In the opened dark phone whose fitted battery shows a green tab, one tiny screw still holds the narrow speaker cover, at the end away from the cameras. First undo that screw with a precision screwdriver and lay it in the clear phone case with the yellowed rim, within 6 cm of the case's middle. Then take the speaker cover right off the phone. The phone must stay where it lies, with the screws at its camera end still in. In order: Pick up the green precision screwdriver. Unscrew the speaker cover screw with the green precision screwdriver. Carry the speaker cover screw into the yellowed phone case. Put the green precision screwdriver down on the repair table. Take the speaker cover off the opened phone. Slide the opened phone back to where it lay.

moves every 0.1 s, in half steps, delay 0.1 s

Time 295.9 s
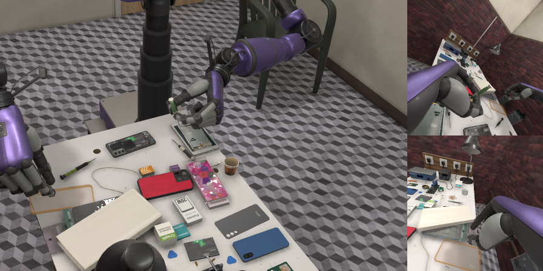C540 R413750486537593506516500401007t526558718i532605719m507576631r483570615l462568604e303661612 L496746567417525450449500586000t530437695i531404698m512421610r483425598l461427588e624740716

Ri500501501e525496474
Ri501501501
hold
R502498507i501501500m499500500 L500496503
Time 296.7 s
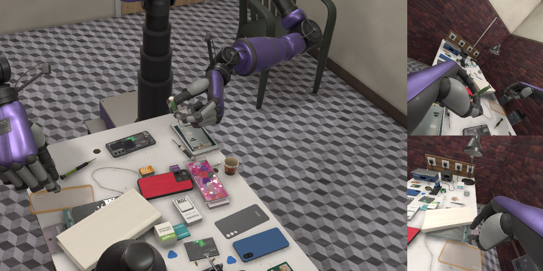C540 R419748490537593506518500402007t526558718i534606720m506577630r483571615l462568604e302661612 L496743567417525450448500586000t530437695i531404698m512421610r483425598l461427588e625738715

R573500572501490498500 L507466500e515468484
R575498571502490497500i501501500m499499499 L516468499e518468489
R572500571504488495500 L522472497e522470494
R571502573504488495500i501501500m498499500 L527478498e522472497
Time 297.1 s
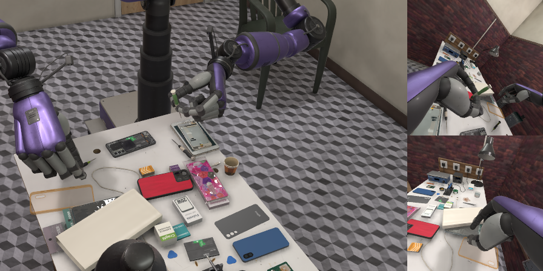C540 R435748506538592508524499403007t526558718i535605720m505577630r483571615l462568604e303661612 L499736566417525450448500585000t530437695i531404698m512421610r483425598l461427588e629733714

R571506573502490497500m498500500 L530482497e523474500
R572510571502492497500i501501500e539490461 L532482497e522476501
R572516571502494497500e542490457 L531484496e520476503
R571522568 L531486496e519476504
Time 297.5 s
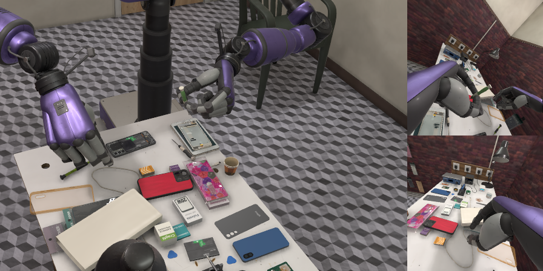C540 R451750521540591511530498404007t526558718i536605719m504577630r483571616l462568605e306660608 L505732565417525450448500586000t530437695i531404698m512421610r483425598l461427588e634728715

R570530570503496500500 L532486497e519478504
R571532568 L532486497e519478504
R568534566 L532488497e518478503
R567532565 L531486496e516478502
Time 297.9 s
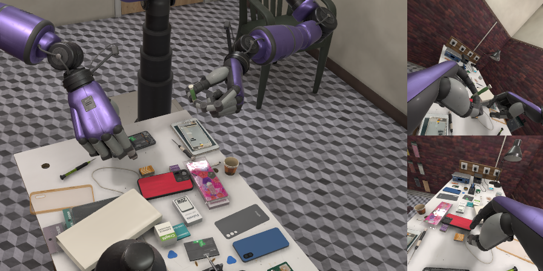C540 R466757535539591512531499405007t526558718i537605719m504577630r483571616l462568605e314661601 L513730564417525450448500586000t530437695i531404698m512421610r483425598l461427588e639723717

R560530560 L527486498e514478501
R552524551 L526488499e513482500
R542520541 L520492500e508486499
R530516533501498498500 L513494500e506490499
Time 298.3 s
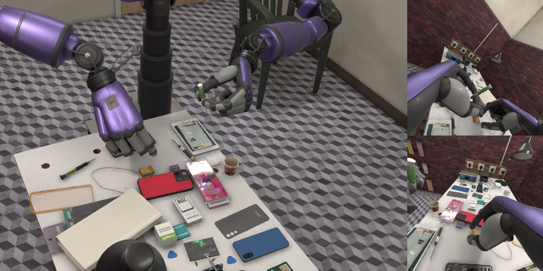C540 R478763546539591512531499405007t526558718i537605719m504577630r483571616l462568605e321662595 L518728563417525450448500586000t530437695i531404698m512421610r483425598l461427588e642720718

R517506518 L506494499e499494494
Le498496493
L499498502
hold
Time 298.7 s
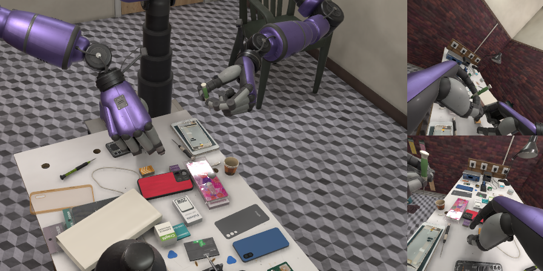C540 R483765550540591512531499405007t526558718i537605719m504577630r483571616l462568605e325664593 L520727563417525450449500586000t530437695i531404698m512421610r483425598l461427588e643719719

hold
hold
L492490504
L487482508
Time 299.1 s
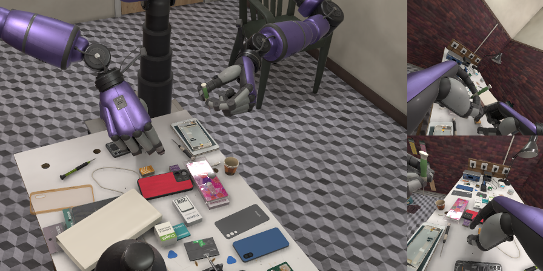C540 R482765550540591513532499405007t526558718i537605719m504577630r483571616l462568605e324664593 L520727563417525450449500586000t530437695i531404698m512421610r483425598l461427588e643719719

L481472508
L477468508
R500498503 L478472506
L484480505
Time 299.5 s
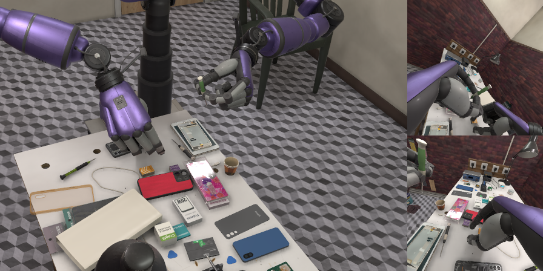C540 R482765550540591513532499405007t526558718i537605719m504577630r483571616l462568605e324664593 L517721564417525450448500586000t530437695i531404698m512421610r483425598l461427588e642717717

hold
hold
hold
L487490500e495490486
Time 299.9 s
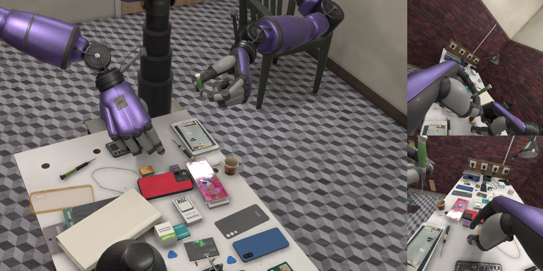C540 R483765550540591513532499405007t526558718i537605719m504577630r483571616l462568605e324664593 L515720564417526450448500586000t530437695i531404698m512421610r483425598l461427588e642716715

L474478498e489486474
L461470496e481486466
L455466494e475486459
L452462494e472486457
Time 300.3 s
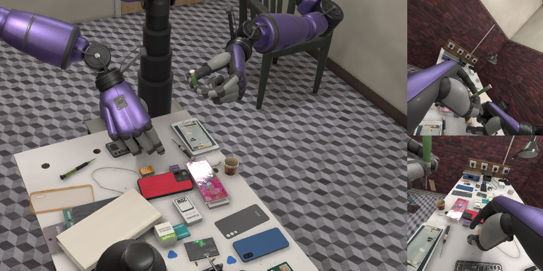C540 R483765550540591513532499405007t526558718i537605719m504577630r483571616l462568605e324664593 L509715563417525450449500586000t530437695i531404698m512421610r483425598l461427588e640715712

L454464495e474484458
L455466497e475486464
L462470497e478488469
L471476496e481490476
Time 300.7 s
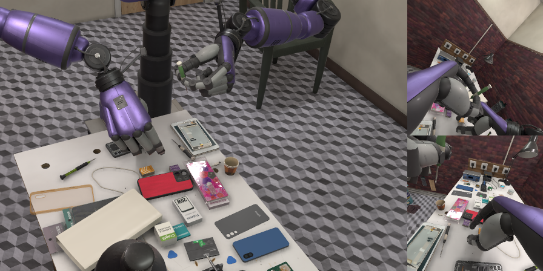C540 R483765550540591513532499405007t526558718i537605719m504577630r483571616l462568605e324664593 L500708561417525450449500586000t530437695i531404698m512421610r483425598l461427588e634711703

L477484498e486494482
L487488500
hold
hold
